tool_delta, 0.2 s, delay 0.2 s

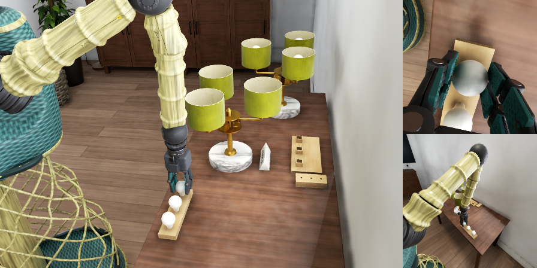R -137 873 1040, -1 100 -1, 96 1 -28, 42. Base. Camera 937, -4 53 84, 100 7 0

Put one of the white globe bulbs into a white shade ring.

R500501483500500500498 B500500500
